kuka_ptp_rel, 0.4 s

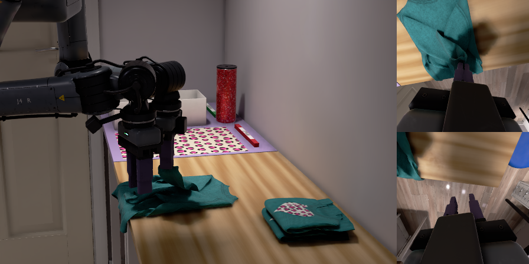R joints -33 -7 6 137 -10 -103 -27, 237 -253 151, 1 0 -100, 47 -88 0, 30. L joints -3 5 -48 108 6 -103 28, 288 -9 109, -1 0 -100, -24 -97 0, 3. Torso joints 626. Base. Camera 298 -1395 595, 5 96 -28, 100 -5 1

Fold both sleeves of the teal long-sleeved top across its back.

R: PTP_REL {A1 0.07, A2 0.00, A3 0.02, A4 -0.02, A5 0.01, A6 -0.03, A7 -0.02}
L: PTP_REL {A1 2.12, A2 -3.43, A3 -1.49, A4 -7.92, A5 -1.90, A6 4.03, A7 -2.34}
L: GRIP(0.0)
